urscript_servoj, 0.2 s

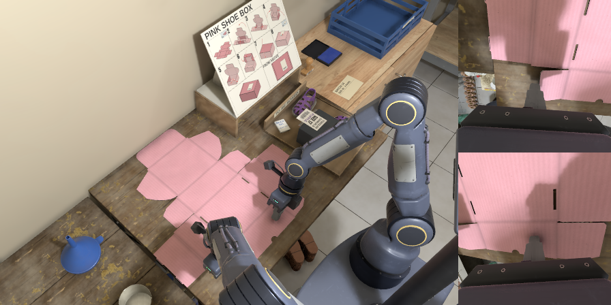R joints -24 30 -9 122 4 28 13, 362 -51 16, 1 31 -95, 0 -95 -31, 0. L joints -4 19 6 123 -32 46 35, 359 182 40, 0 1 -100, 1 -100 -1, 0. Torso joints 488. Base. Camera 81 467 1124, 40 -43 -81, -73 -68 0
servoj([-0.4257, 0.5212, -0.1496, 2.1358, 0.0744, 0.4951, 0.2288]) # right
rq_move(255) # right
servoj([-0.0687, 0.3382, 0.1122, 2.1501, -0.5611, 0.8017, 0.6104]) # left
rq_move(255) # left
set_torso([0.488])
set_base([0.000, 0.000, 0.0000])

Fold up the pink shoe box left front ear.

servoj([-0.4089, 0.5353, -0.1361, 2.1333, 0.0827, 0.4905, 0.2106]) # right
servoj([0.0060, 0.2824, 0.1936, 2.1264, -0.3530, 0.8024, 0.4368]) # left
set_base([0.000, 0.000, -0.0003])
